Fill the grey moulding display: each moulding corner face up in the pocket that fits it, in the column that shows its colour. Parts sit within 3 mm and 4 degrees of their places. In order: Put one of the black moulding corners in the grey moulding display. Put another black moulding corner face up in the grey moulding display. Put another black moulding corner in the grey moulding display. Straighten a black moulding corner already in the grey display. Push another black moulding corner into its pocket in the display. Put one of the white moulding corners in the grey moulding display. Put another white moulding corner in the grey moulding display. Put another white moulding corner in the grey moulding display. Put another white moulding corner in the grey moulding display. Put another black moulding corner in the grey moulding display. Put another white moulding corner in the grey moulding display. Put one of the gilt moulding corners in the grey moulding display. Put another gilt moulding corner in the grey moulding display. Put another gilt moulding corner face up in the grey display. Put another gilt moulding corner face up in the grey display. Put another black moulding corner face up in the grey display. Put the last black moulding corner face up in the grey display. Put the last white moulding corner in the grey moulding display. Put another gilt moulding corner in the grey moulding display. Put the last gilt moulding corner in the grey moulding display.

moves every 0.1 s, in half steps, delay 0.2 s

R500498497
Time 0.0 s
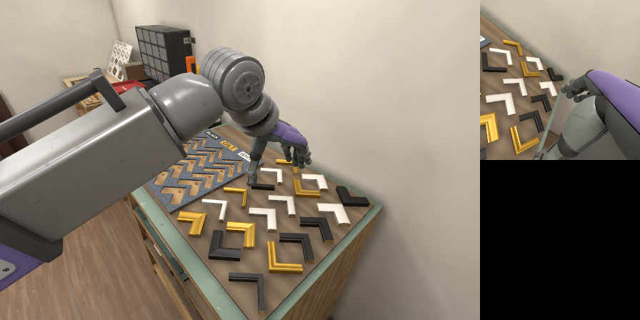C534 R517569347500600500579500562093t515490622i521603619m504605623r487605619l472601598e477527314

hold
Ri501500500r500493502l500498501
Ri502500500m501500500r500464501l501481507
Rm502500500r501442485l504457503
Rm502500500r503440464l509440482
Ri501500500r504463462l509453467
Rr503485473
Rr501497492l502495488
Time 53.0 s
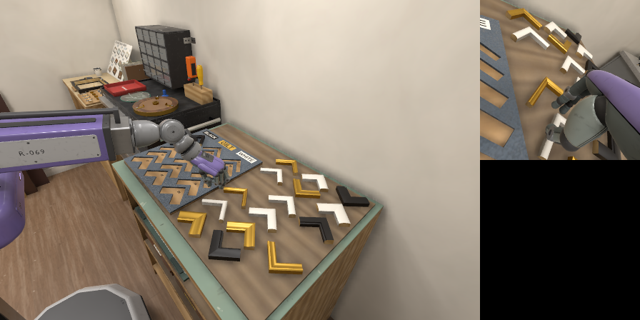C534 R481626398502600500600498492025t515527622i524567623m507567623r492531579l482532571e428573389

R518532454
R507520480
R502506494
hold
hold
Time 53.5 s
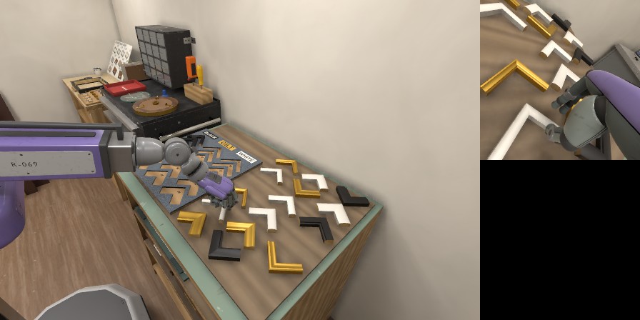C534 R487632383502600500599498490025t515527622i524567623m507567623r492531579l482532571e434578376

R499498502
hold
R499498502
R498500503
hold
hold
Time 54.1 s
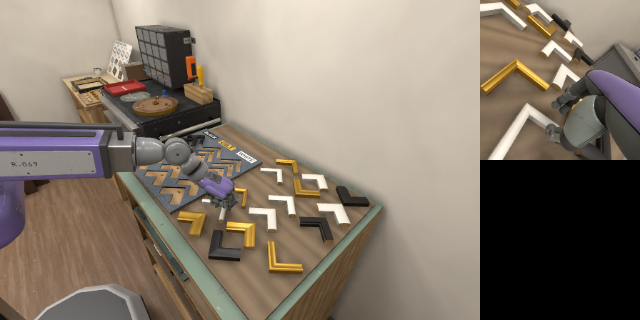C534 R487632384502600500599498490025t515527622i524567623m507567623r492531579l482532571e434578376

hold
R501510498
R501522498
R500524497
R498520499
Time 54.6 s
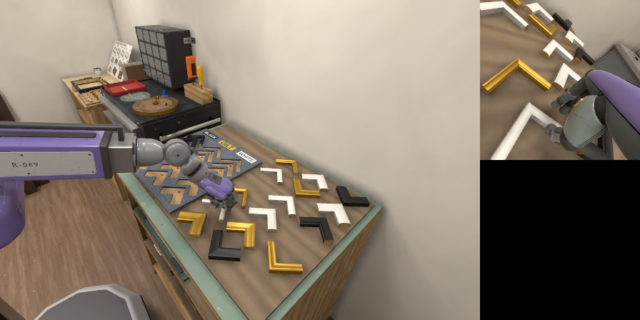C534 R487633384502600500599498490025t515527622i524567623m507567623r492531579l482532571e434579376

R498516499
R500512500
R501506498
hold
hold
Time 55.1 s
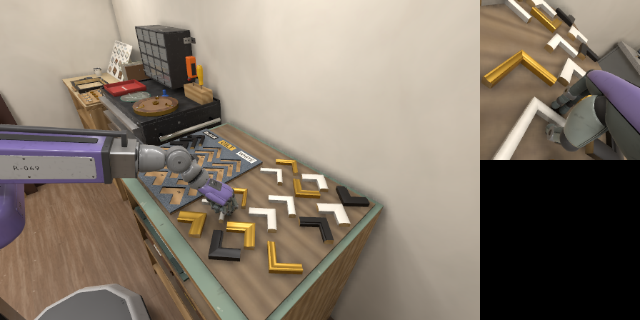C534 R487638384502600500599498490025t515527622i524567623m507567623r492531579l482532571e434583376

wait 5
Rt501511500i497490498m497493501
R500500497
Rm498492500
Rt500507499i499494499m500494499
Rt501510497i500493498m500493497
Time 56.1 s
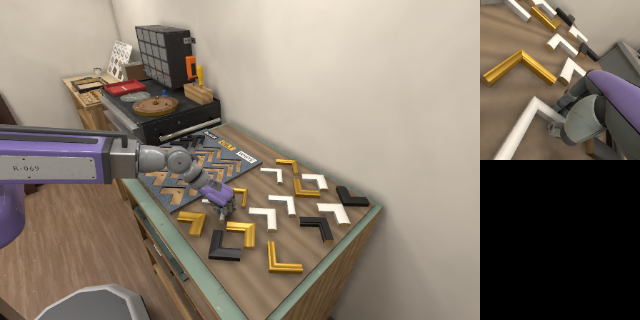C534 R487639384502600500599498490012t516534623i521560622m504561624r492531579l482532571e434584376

Rt501514496i500492498m501491497
Rt501517494i500491498
Rt501518494i500492498m501492497
Rt501518493i499490497
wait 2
R500478500
R501458506
R504446532
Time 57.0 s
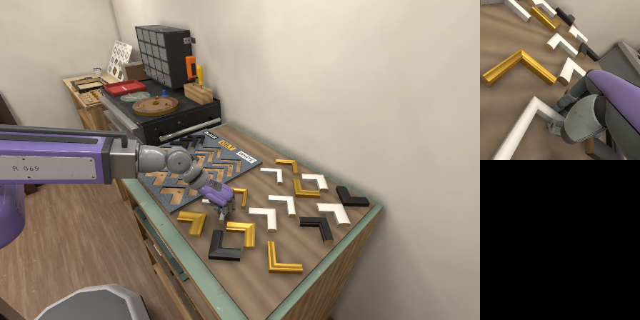C534 R487639384502600500599498490009t516535623i521559622m504559625r492531579l482532571e434584376

R511446564
R518460593500498500500
R521476610
R522490618500498500500
R523496621501496498500
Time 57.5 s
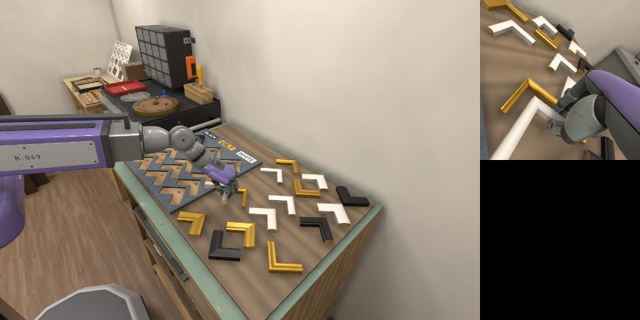C534 R489627396502600499600498491009t516535623i521559622m504559624r492531579l482532571e437574386

R521500620503496500500
R521502617
R521506610502498501500
R518512596500496500500
R512520570
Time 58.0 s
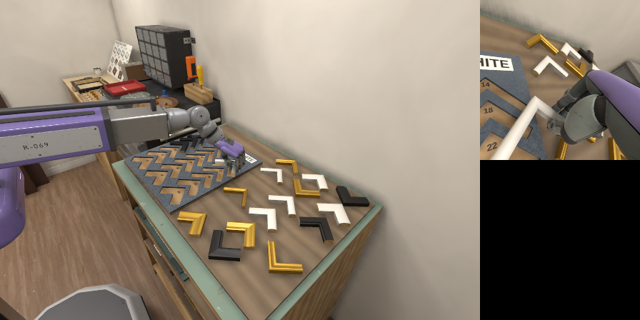C534 R495626429502600500600498493009t516535623i521559622m504559624r492531579l482532571e445574414

R506524541
R503514517
R500502503
R500498497503500500500
hold
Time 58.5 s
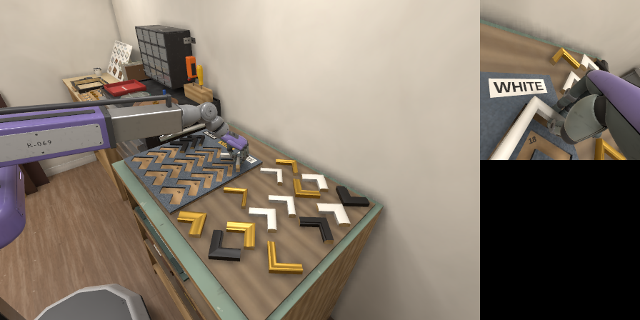C534 R498631446502600499600498494009t516535623i521559622m504559624r492531579l482532571e449578429

hold
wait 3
R498496496
hold
hold
hold
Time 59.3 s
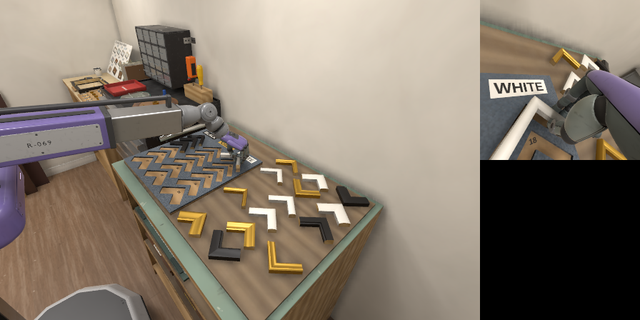C534 R498631445502600500600498494009t516535623i521559622m504559624r492531579l482532571e449578428

R501508498499498502500
R500518500495496504500
R498520499
R500514497
R500510497
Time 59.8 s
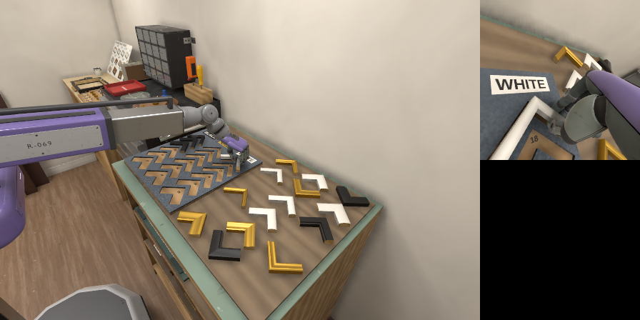C534 R498633445501600498600499496009t516535623i521559622m504559624r492531579l482532571e450579429

R500506497
R498502499
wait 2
R498498499
R500494500500498500500
hold
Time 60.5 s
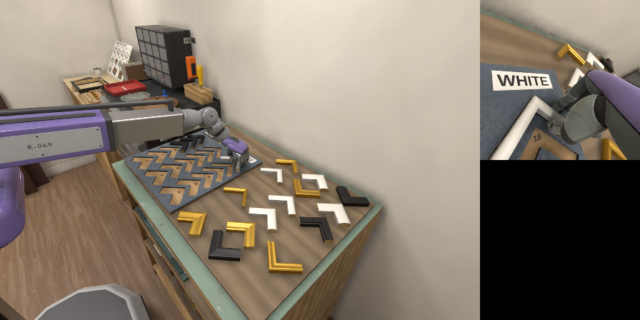C534 R498635445501600498600499496009t516536623i521559622m504559624r492531579l482532571e450582429

hold
R500500497
R498504499
hold
hold
Rt498506498i500494499
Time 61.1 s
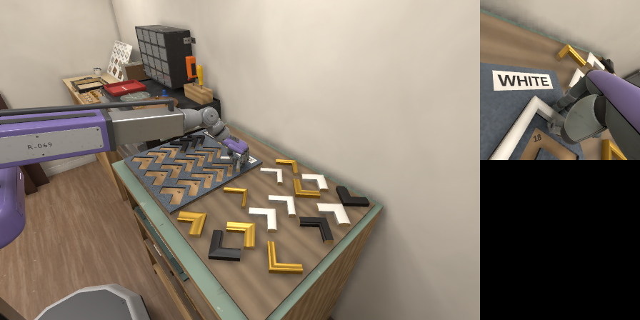C534 R498635446501600498600499497009t516536623i521559622m504559624r492531579l482532571e450582429

Rt498508497i500491498
R500500497t499508497i500493498m500494498
Rt500504499i500499500m500499500
R500502497t500501500i499502500m500501500
Rm500502500
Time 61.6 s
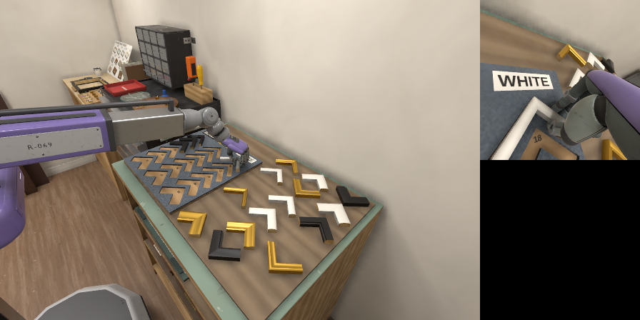C534 R498635446501600498600499497010t516534623i522558622m504559624r492531579l482532571e450582429

Rt500500499i500501500
Rt500499500i500501500m500501500
Rt500497500i500504500m500503500
Rt500494500i500508500m500507499
Rt500494499i502506500m501506498
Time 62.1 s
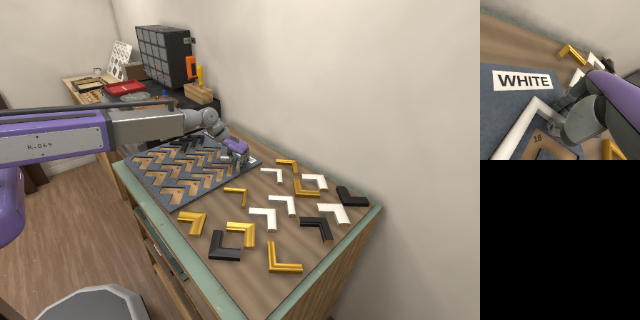C534 R498635446501600498600499497013t516533623i521562623m504561625r492531579l482532571e450582429

Rt499495499i502503500m502502498
Ri502499500m502498499
Rt499494500i501502500m501501500
R500492497t499493500m500503500
R498480496i500501500
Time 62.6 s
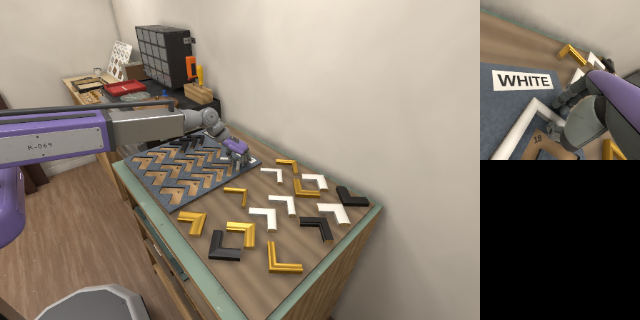C534 R498636446501600498600499497022t515529621i523567623m506566622r492531579l482532571e450582429

R499466494t500499500m500501500
R500456493t501502500
R532460478t501503500
R575470459503502500500
R606484442503506500500
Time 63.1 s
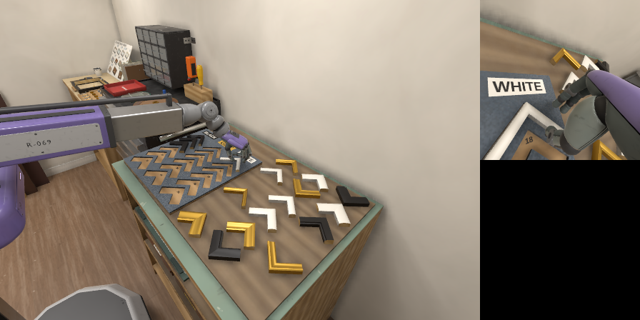C534 R499628444501600498600499497029t515525621i523569623m506568623r492531579l482532571e450577428

R617492433501508498500
R616500432501506498500
R608510436502506497500
R584522449
R553530466500504497500
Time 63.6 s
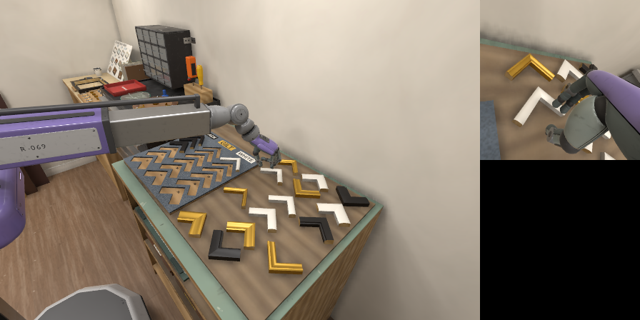C534 R528626429501600499600499492027t515526621i523569623m506568623r492531579l482532571e474574418

R524524483
R505510493
hold
hold
hold
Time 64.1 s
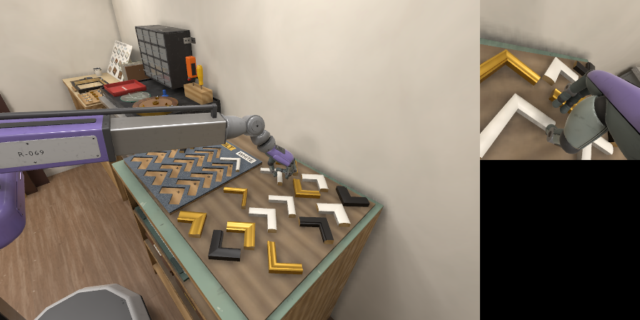C534 R538632423502600500599498490027t515526621i523569623m506568623r492531579l482532571e486579412

hold
hold
R499498502
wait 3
R497508498
R497518498
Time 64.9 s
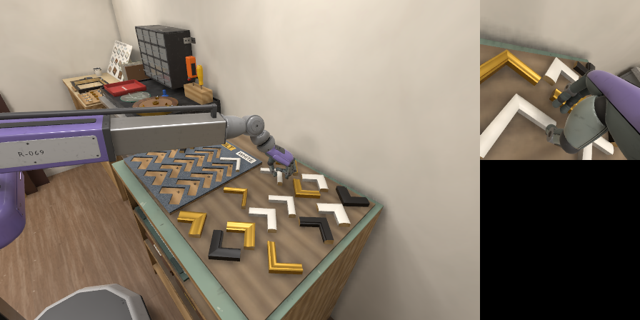C534 R538632424502600499599498490027t515526621i523569623m506568623r492531579l482532571e486579413

R498522499
R498520499
R498516499
R498510499
R498504499
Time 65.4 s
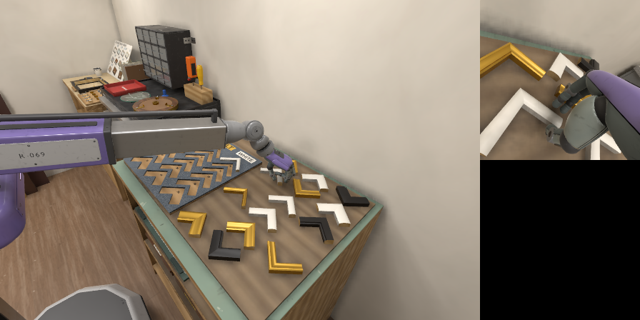C534 R538637423502600499599498490027t515526621i523569623m506568623r492531579l482532571e486583413

hold
R500498497
hold
hold
hold
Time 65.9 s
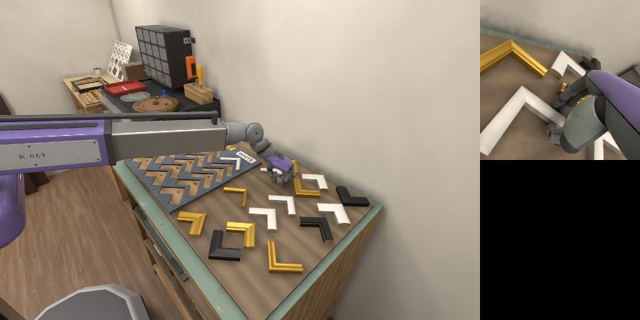C534 R538638423502600499599498490027t515526621i523569623m506568623r492531579l482532571e486585413

Rt501510501i498494500m498493501
hold
Ri498494499m498493500
Rt500505499i499494499m499493499
Rt500507498i499494499m500490497
Rt501510497i500494499m501489497
Rt501514496i500494499
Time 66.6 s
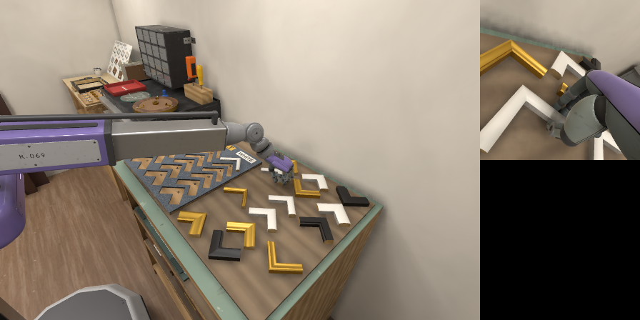C534 R538638423502600499599498490015t516533623i521563622m504562624r492531579l482532571e486585413

Rt501517494i500493499
Rt501518493i500492498
hold
hold
R498478499
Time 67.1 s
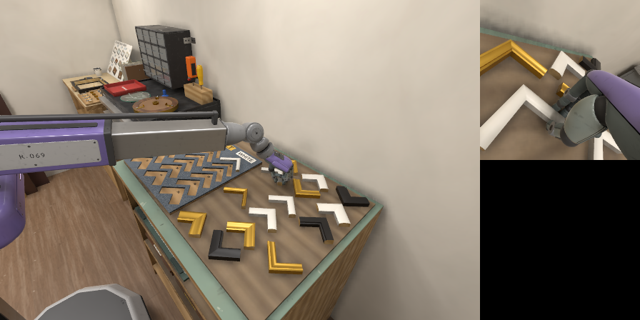C534 R538638423502600499599498490013t516533623i522561623m504560624r492531579l482532571e486585413

R493458500
R465444505500498500500
R433444512500496500500
R405456517500494500500t498506499i499494499
R388476517500492500500t497508498i498492498
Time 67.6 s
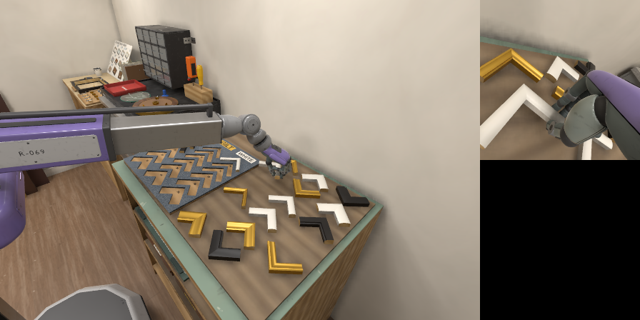C534 R533630424502600499600498491013t516533623i522562623m504560624r492531579l482532571e483579413

R381490520500492500500t498512497i498491498
R380498521502492501500t498517494i499490497
R389506520502492501500t500522491
R401512516500494500500t501526489i501491498
R426520512499496502500
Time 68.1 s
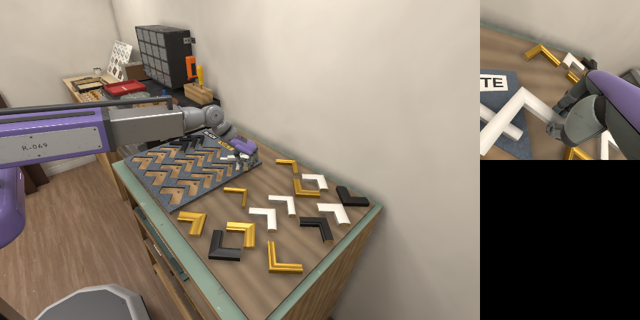C534 R503625430503600500600497498013t514531624i520559622m504559624r492531579l482532571e455574414

R455524508500496503500
R481516503
Rt498507498i499498499
R500500497t498510497i499496499
Rt499513496i499495499
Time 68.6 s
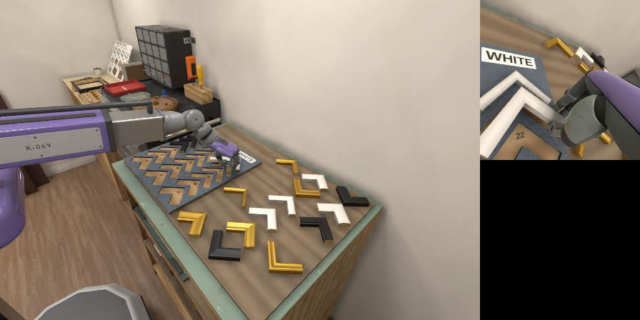C534 R489630432503600500600497501013t514533623i521560622m504561625r492531579l482532571e439577414

Rt500518494i500494499
Rt501522491i500493498
Rt502525489i501492498
hold
hold
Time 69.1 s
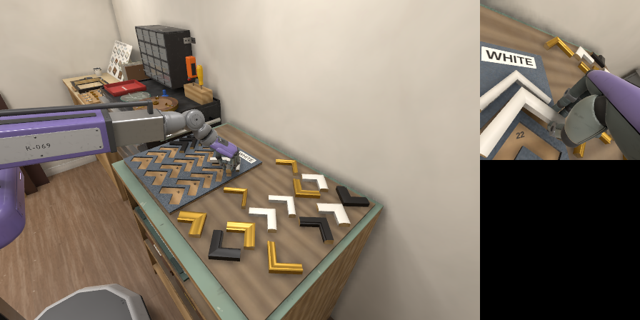C534 R489630432502600500600498501013t514533623i521561622m504561625r492531579l482532571e439577414

R500504497500504497500
R500510500499506494500
R500512500499506494500t497503500i498496499
R498510499498506496500t498504499
R498510499500504497500t498507499
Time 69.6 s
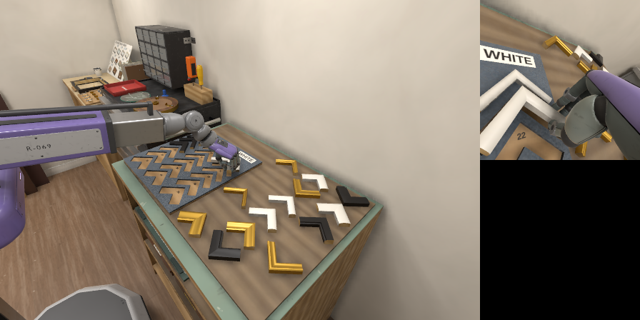C534 R489632432505600499600495498013t514534622i522562623m504562625r492531579l482532571e439579415

R498510499t499514496i500497499
R498510499t501518494
R500508500t502522491i499496499
hold
hold
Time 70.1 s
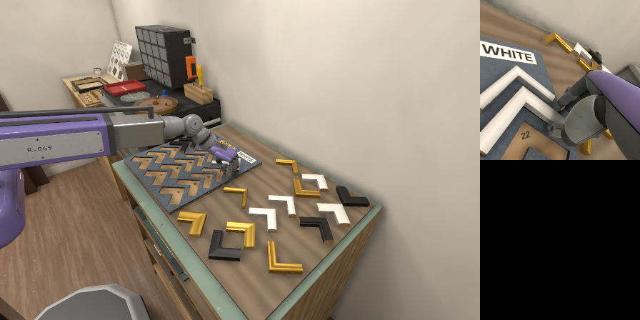C534 R489635432506600499600494496013t514533623i521562622m504560625r492531579l482532571e438582416

Rt499505498
R501502498t500507498i500495499
Rt500510497
R500498497t501515496i499496499
R498496499t502518494
R498496499t503522492
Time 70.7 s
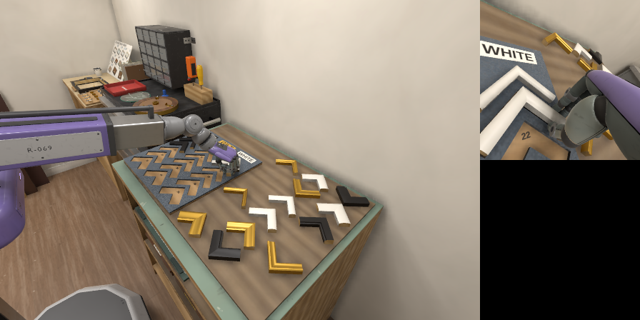C534 R489635432506600499600494496014t513532623i520561622m504560624r492531579l482532571e438582416

hold
R500500500500498500500
R500504500
R500504497500500500500t497502499
Rt497503498i500494499
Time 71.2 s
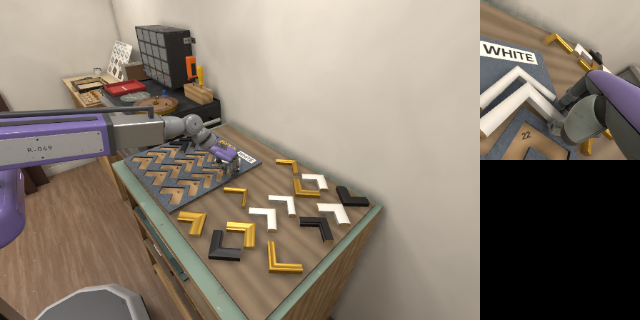C534 R489635433506600499600494497013t516535623i518564623m504561625r492531579l482532571e438582416

Rt497505498i500495499
Rt498510496
Rt498514495
R498494499t499518494i499497499
R498488499
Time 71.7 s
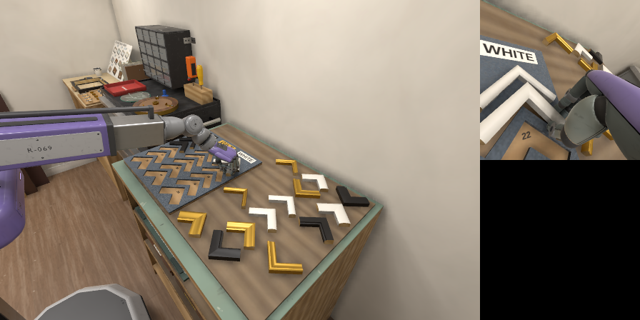C534 R489635433506600499600494496014t515532623i518562622m504559624r492531579l482532571e438583416

R501486498
R501488498
R500492497
hold
hold
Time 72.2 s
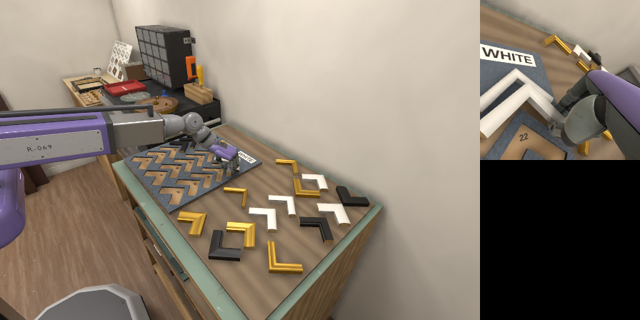C534 R489633433506600499600494496013t515534622i517563622m504561625r492531579l482532571e438581416

hold
R500482500497494500500
R499468502494490501500
R497482500492484501500
R497502500492478501500
R498508499494484501500
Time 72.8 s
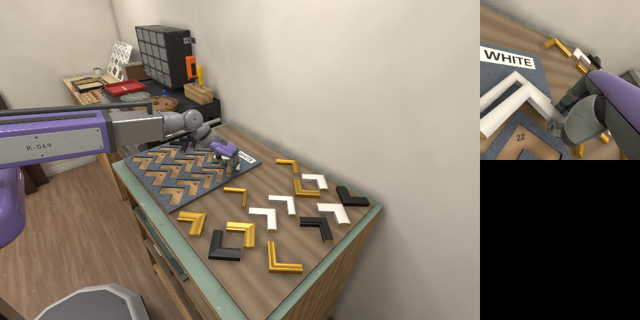C534 R489630433506600497600494500013t515534622i517564622m504561625r492531579l482532571e438578416

hold
hold
hold
R500508497503500500500
R498518496507500500500
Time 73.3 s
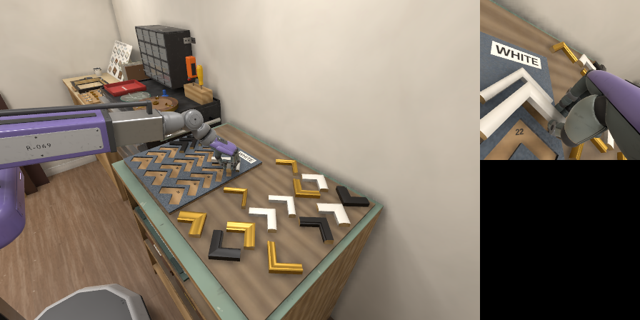C534 R489630433506600493599495511013t515534622i517564622m504561625r492531579l482532571e438578415

R498520496
R500514497
R501510498
R500506497
hold
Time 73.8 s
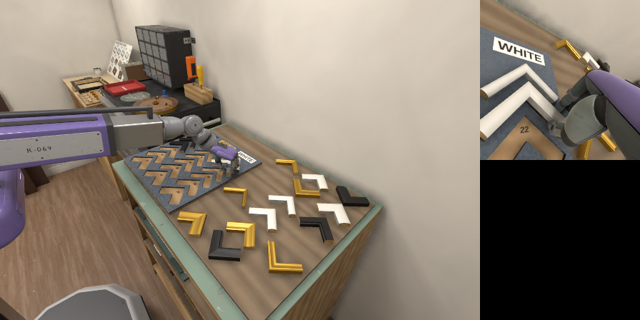C534 R489635433506600496599495511013t515534622i517564622m504561625r492531579l482532571e438581414

hold
hold
R500500500t498501499i500497499m500495498
Rt500501500i500501500m500501500
Rt500499500
Ri500501500m500501500
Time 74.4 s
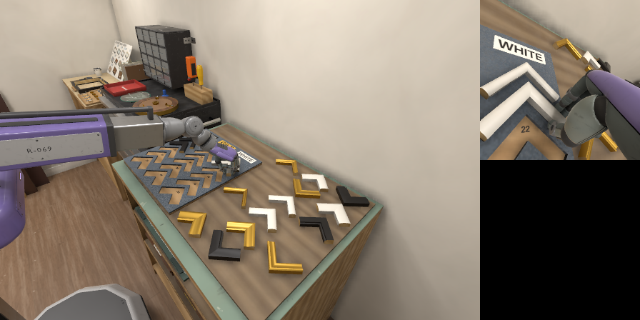C534 R489635433506600496599495511014t514533622i517564622m504561625r492531579l482532571e438582414

Rt500499500i500501500
Rt500498500m500501500
Rt500494500i499505500m500505499
Rt500494500i502504500m501506498
R500500497t500494500i504502500m501503498
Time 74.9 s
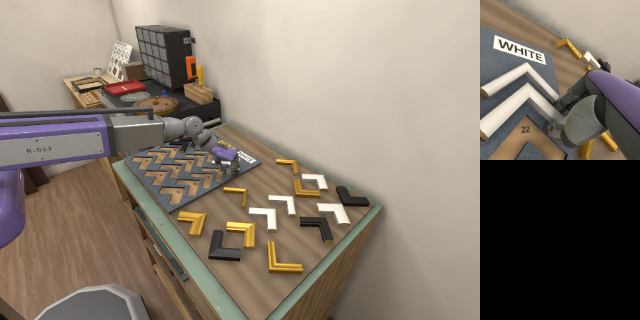C534 R489635433506600496599495511017t515533622i517566622m503564625r492531579l482532571e438582414

Rt501495500i505500500
R500492497t501492500i503503501m502503500
R500482497t500491500i503503500m502503500
R498468496t500497500
R500458493t500501500i501500500
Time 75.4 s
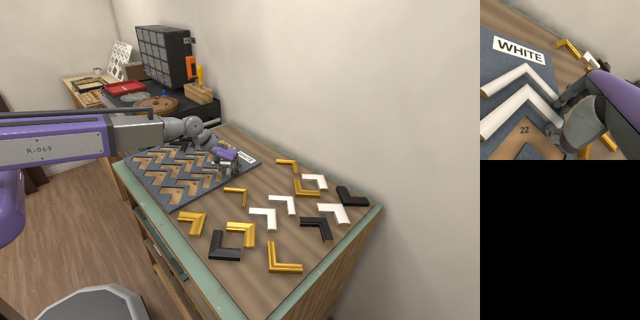C534 R489635433506600496599495511031t515524622i522570623m505570623r492531579l482532571e438582414

R526460474500502500500t500503500
R561472448502506501500i500499500
R586482426503508502500
R597490414504510501500
R596496411503510500500
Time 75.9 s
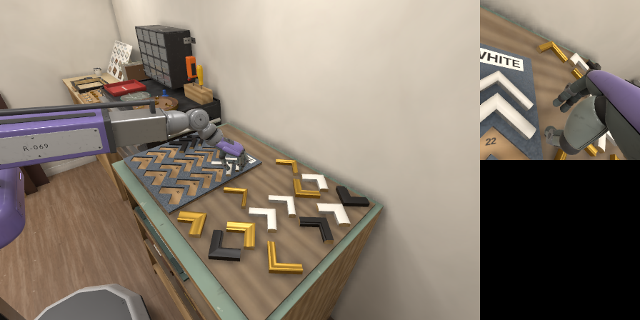C534 R497626425505600497600496508032t515524622i523571623m506571623r492531579l482532571e443575410

R599498408502510501500
R597498409502508501500
R597498409502510501500
R592504413502510501500
R589512418500508500500
